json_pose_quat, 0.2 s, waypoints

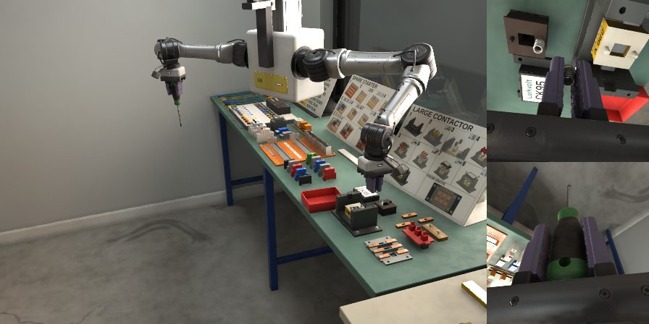R 418 -241 316, 0 0 -100, 49 -87 0, 31. L 241 649 109, 0 0 -100, 92 -39 0, 12. Base. Camera 1296 1376 763, -55 -73 -40, -78 62 -7
{"right": {"position": [0.418, -0.241, 0.316], "rotation": [0.001, 0.968, 0.251, 0.001], "gripper": 0.031}, "left": {"position": [0.241, 0.649, 0.109], "rotation": [0.001, -0.835, -0.550, 0.000], "gripper": 0.012}, "base": [0.000, 0.000, 0.000]}

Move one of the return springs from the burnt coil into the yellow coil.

{"right": {"position": [0.419, -0.241, 0.316], "rotation": [0.001, 0.969, 0.249, 0.001], "gripper": 0.000}, "left": {"position": [0.285, 0.638, 0.096], "rotation": [-0.001, -0.835, -0.550, 0.002], "gripper": 0.000}}
